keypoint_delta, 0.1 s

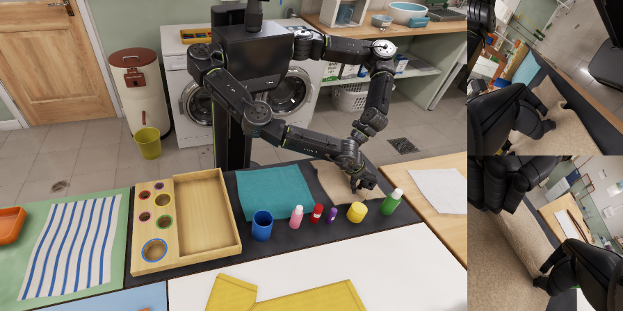R 451 700 570, 5 98 -20, 97 0 23, 2, tips 13 22 104, 15 34 102, 5 38 53, -8 34 48, -18 35 43. L 418 700 702, 5 98 -20, 97 0 24, 0, tips 13 -25 104, 15 -37 103, 5 -37 53, -8 -34 48, -18 -34 44. Base. Camera 715, 1 69 73, 100 -2 0

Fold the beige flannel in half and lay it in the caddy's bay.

R500486500504501500495501498t506543476i508469472m500500500r499500499l500500500 L500486500t506458476i509534471m500500500r500500500l500500500 B500500500
